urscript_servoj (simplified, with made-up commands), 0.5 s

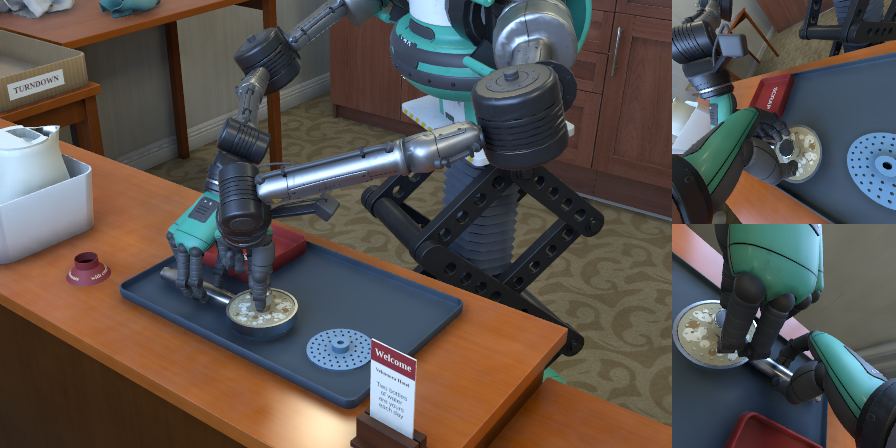R joints 68 3 -80 76 31 -61 45, 524 161 25, 2 0 -100, 85 53 2, 19, tips 17 31 123, 25 65 124, 11 65 124, -10 42 56, -22 42 51. L joints 89 61 -98 86 125 -71 -93, 470 252 62, 1 0 -100, 29 96 0, 39, tips 15 -20 124, 24 -75 125, 6 -74 125, -10 -40 62, -21 -39 57. Torso joints 219. Base. Camera 726 1193 680, -32 -82 -47, -93 37 -1
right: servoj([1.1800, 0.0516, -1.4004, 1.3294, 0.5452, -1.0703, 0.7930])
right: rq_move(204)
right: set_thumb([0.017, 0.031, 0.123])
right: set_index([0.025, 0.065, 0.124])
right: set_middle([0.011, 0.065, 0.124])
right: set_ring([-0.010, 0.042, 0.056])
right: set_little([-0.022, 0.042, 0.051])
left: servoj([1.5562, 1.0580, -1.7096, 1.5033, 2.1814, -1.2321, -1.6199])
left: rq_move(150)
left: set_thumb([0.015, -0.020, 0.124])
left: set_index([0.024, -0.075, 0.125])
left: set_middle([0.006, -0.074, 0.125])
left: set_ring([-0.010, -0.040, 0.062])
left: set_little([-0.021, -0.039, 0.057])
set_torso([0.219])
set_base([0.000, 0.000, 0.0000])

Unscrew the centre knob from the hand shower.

right: servoj([1.1710, 0.0481, -1.4092, 1.3097, 0.5425, -1.0577, 0.7892])
right: rq_move(243)
right: set_thumb([0.022, 0.075, 0.099])
right: set_index([0.021, 0.043, 0.116])
right: set_middle([0.005, 0.042, 0.113])
right: set_ring([-0.011, 0.042, 0.056])
left: servoj([1.6082, 0.7142, -1.7690, 1.2430, 1.9866, -1.7772, -2.4474])
left: set_thumb([0.015, -0.019, 0.124])
left: set_middle([0.006, -0.073, 0.125])
left: set_ring([-0.010, -0.040, 0.065])
left: set_little([-0.022, -0.039, 0.060])
set_torso([0.217])
set_base([0.000, 0.000, -0.0002])
